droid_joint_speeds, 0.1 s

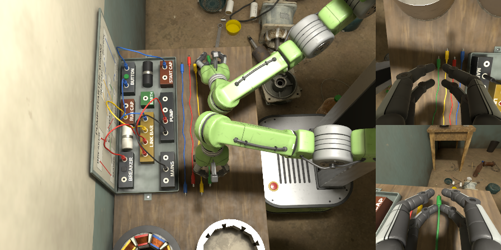R joints -31 -18 65 35 80 131 -27, 445 -206 53, 11 -83 -55, -99 -13 -1, 13, tips 18 -14 147, 18 14 147, -18 10 146, -18 -8 146. L joints -8 -27 79 54 118 137 -47, 460 191 98, 0 17 -99, 100 0 0, 12, tips 18 14 147, 18 -14 147, -18 -15 147, -18 15 147. Torso joints 754. Base. Camera 513 462 1274, 1 -33 -94, -100 2 -2

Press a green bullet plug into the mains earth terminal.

[0.40, -0.35, 0.37, 0.57, 0.80, -0.07, -0.32, 0.90, 0.000, 0.000, 0.000, 0.000, 0.000, 0.000, 0.000, 0.000, 0.000, 0.000, 0.000, 0.000, -0.05, 0.02, -0.01, -0.05, -0.08, 0.00, 0.03, 0.90, 0.000, 0.000, 0.000, 0.000, 0.000, 0.000, 0.000, 0.000, 0.000, 0.000, 0.000, 0.000, 0.000, 0.000, 0.000, 0.00]
